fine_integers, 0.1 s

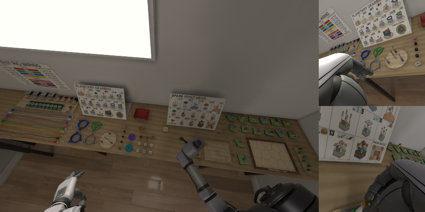R 288 -352 103, 1 0 -100, 16 -99 0, 7, tips 15 36 124, 22 60 125, 5 56 124, -12 43 55, -28 40 51. L 369 320 271, 0 0 -100, -100 0 0, 96, tips 15 12 123, 26 -105 124, 5 -106 125, -16 -106 122, -40 -102 103. Base. Head -28 58. Camera 221 -32 961, 47 -25 -85, -47 -88 0
28843,-35160,10332,31300,2561,82,716,1516,3590,12398,2156,5965,12548,500,5647,12440,-1182,4328,5538,-2781,4048,5074,36892,31975,27109,-22213,22214,3,9600,1503,1198,12309,2592,-10543,12443,500,-10620,12530,-1612,-10633,12169,-3973,-10203,10318,0,0,0,-4879,10125

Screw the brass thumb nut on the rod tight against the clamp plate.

28864,-35128,10346,31347,1923,74,0,2331,7185,10490,1956,3660,11528,500,4315,11729,-1166,4284,5576,-2760,4055,5067,36926,31961,27094,-22213,22214,-1,9600,1500,1194,12310,2592,-10540,12445,500,-10616,12531,-1611,-10632,12169,-3972,-10201,10319,4,-2,0,-4874,10126
